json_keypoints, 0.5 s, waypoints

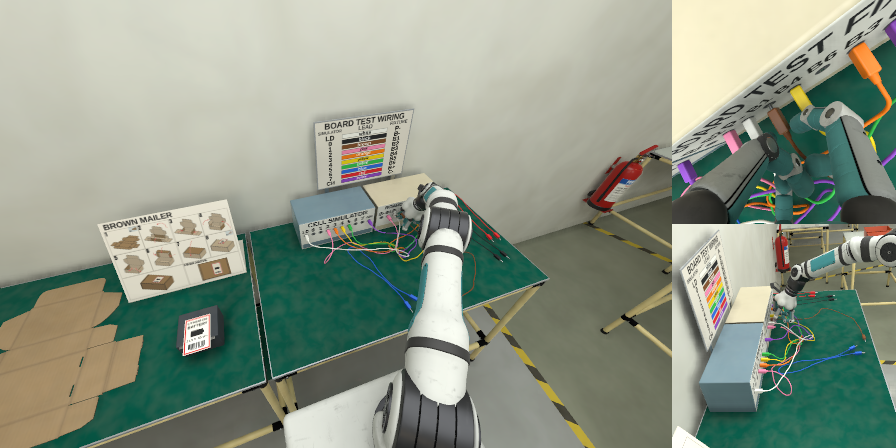R 773 -424 936, 51 0 -86, -86 -1 -51, 39, tips 0 28 100, 18 0 141, 16 22 109, -16 22 108, -17 -1 141. Base. Camera 22 157 1732, 69 -24 -68, -32 -95 0
{"arm": {"points": [711.8, -424.2, 1039.1, 798.3, -423.5, 950.8, 747.4, -424.1, 920.7], "thumb": [0.0, 27.9, 100.0], "index": [17.6, -0.4, 141.0], "middle": [16.1, 22.2, 108.6], "ring": [-16.0, 22.1, 108.2], "little": [-17.4, -1.3, 141.5]}, "base": [0.0, 0.0, 0.000]}

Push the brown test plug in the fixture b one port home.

{"arm": {"points": [703.7, -423.7, 1037.6, 789.4, -422.7, 948.6, 738.0, -423.2, 918.9], "thumb": [0.0, 28.5, 99.8], "index": [17.0, -4.9, 144.2], "middle": [15.7, 22.2, 109.0], "ring": [-15.6, 22.2, 107.8], "little": [-17.9, -4.6, 144.8]}, "base": [0.1, 0.0, 0.000]}
